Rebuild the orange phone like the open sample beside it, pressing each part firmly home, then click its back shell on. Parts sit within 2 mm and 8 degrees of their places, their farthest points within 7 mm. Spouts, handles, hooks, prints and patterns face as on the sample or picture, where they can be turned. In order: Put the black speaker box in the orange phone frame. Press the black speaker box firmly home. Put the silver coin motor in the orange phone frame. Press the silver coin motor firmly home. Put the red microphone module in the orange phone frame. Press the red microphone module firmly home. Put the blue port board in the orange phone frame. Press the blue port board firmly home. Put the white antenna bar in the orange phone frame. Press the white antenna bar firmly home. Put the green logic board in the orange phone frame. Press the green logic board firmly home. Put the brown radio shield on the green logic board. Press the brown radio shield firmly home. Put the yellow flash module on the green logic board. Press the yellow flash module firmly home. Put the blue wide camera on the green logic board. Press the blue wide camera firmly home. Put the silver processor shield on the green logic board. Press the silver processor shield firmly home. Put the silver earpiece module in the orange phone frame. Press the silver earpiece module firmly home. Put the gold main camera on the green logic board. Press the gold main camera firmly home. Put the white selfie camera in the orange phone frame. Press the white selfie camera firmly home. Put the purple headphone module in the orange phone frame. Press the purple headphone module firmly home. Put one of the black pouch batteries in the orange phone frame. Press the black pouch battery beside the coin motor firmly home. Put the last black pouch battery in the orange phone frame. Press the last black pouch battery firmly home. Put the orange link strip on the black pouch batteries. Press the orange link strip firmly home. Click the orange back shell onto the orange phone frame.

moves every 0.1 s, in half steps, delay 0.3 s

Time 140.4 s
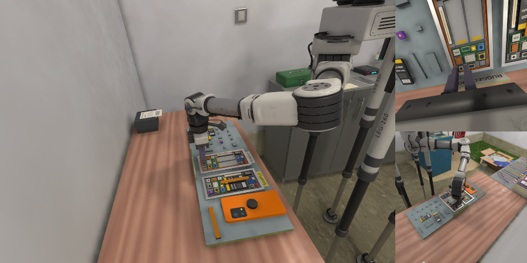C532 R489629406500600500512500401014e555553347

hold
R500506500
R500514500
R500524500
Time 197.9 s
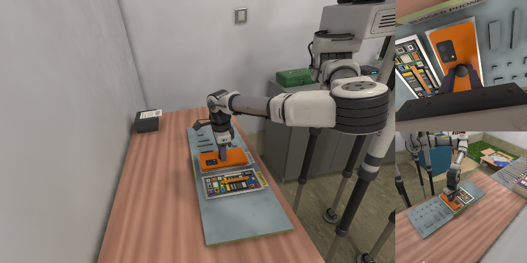C532 R508627402500600500489500599030e571551339

R500508500
hold
R500504500
hold
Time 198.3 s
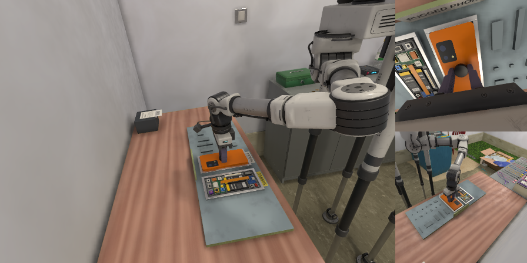C532 R508629402500600500487500599030e571552339

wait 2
R500506500
R500516500
R500526500
R500534500
R500540500e498528500
R500542500
hold
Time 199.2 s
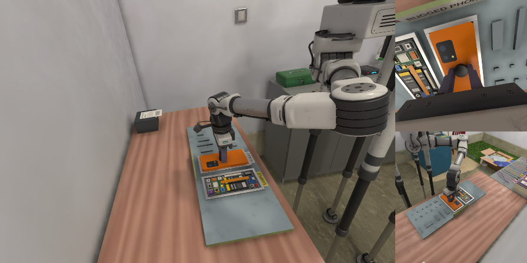C532 R508629402500600500488500599030e571552339

hold
R500528500
R500518500
R500508500
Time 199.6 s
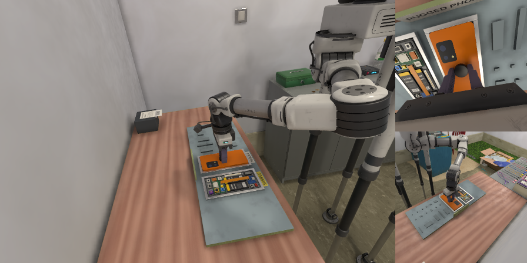C532 R508629402500600500488500599030e571553339

R500502500500500500510
hold
hold
hold
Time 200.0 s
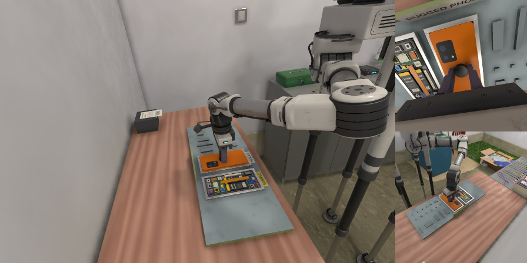C532 R508629402500600500488500599030e571553339

R500500502500500500520
R500498502
R498492502
R498476500
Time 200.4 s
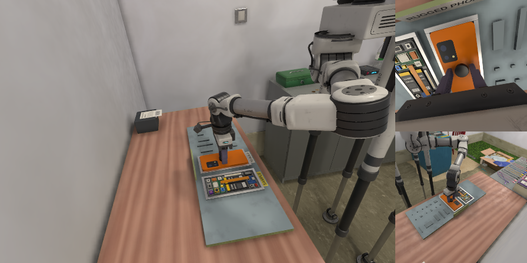C532 R508629402500600500487500599047e571553339

R500460498
R500442500
R500428500
R500422500
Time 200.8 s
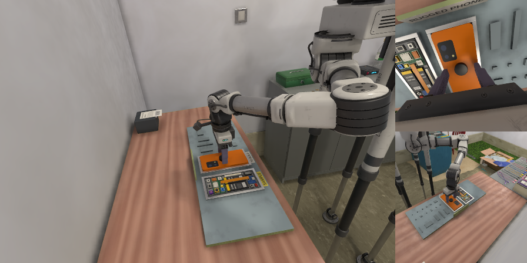C532 R508626402500600500487500599060e571552339

R500424498
R500436498
R500450500
R500468500
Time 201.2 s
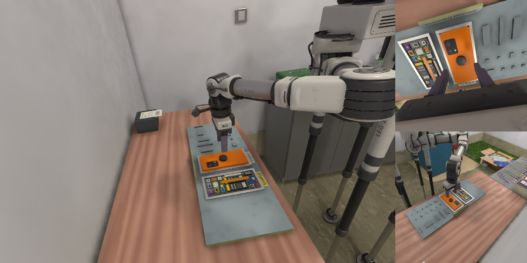C532 R508611402500600500488500599060e573544339

R498484500
hold
R500500500
hold
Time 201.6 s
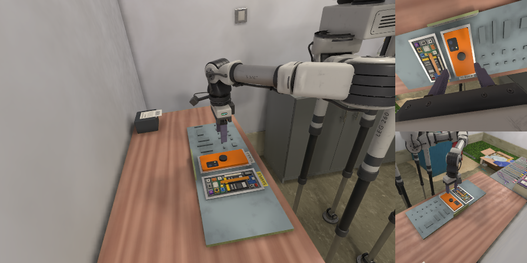C532 R508602402500600500487500599060e574539339

hold
R500500500
hold
hold
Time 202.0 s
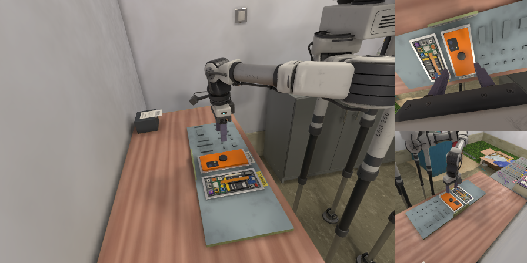C532 R508602402500600500487500599060e574538339

hold
hold
hold
hold
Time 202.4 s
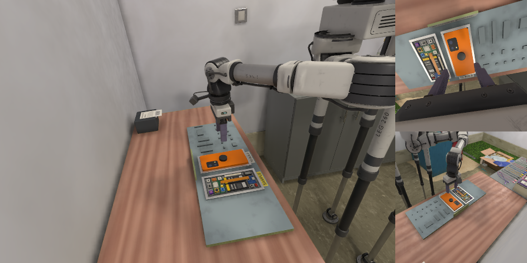C532 R508602402500600500487500599060e574538340

done
